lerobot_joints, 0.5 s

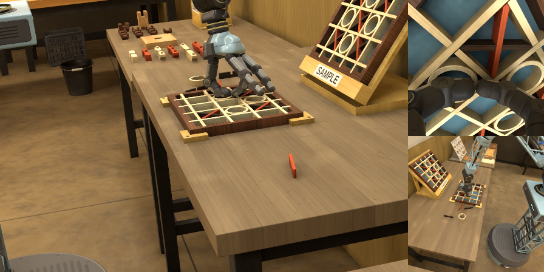R joints 4 49 -6 111 -33 18 73, 667 -160 30, 5 -25 -97, 65 -73 22, 0, tips 0 -13 158, 30 108 169, 0 10 161, -30 109 169. Torso joints 623. Camera 141 -1736 508, 25 91 -34, 95 -30 -9
{"j1.pos": 4.2, "j2.pos": 49.2, "j3.pos": -5.6, "j4.pos": 111.4, "j5.pos": -33.2, "j6.pos": 17.6, "j7.pos": 73.2, "grip.pos": 0, "thumb_x.pos": 0.0, "thumb_y.pos": -13.4, "thumb_z.pos": 157.9, "index_x.pos": 30.3, "index_y.pos": 108.5, "index_z.pos": 169.1, "middle_x.pos": 0.0, "middle_y.pos": 9.9, "middle_z.pos": 161.2, "ring_x.pos": -30.3, "ring_y.pos": 109.1, "ring_z.pos": 169.5, "t1.pos": 622.6}

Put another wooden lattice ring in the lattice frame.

{"j1.pos": 4.2, "j2.pos": 48.9, "j3.pos": -5.6, "j4.pos": 111.5, "j5.pos": -33.2, "j6.pos": 17.7, "j7.pos": 73.1, "grip.pos": 2, "thumb_x.pos": 0.0, "thumb_y.pos": -15.4, "thumb_z.pos": 158.2, "index_x.pos": 30.3, "index_y.pos": 108.2, "index_z.pos": 169.3, "middle_x.pos": 0.0, "middle_y.pos": 11.9, "middle_z.pos": 161.5, "ring_x.pos": -30.3, "ring_y.pos": 110.0, "ring_z.pos": 169.5, "t1.pos": 622.6}
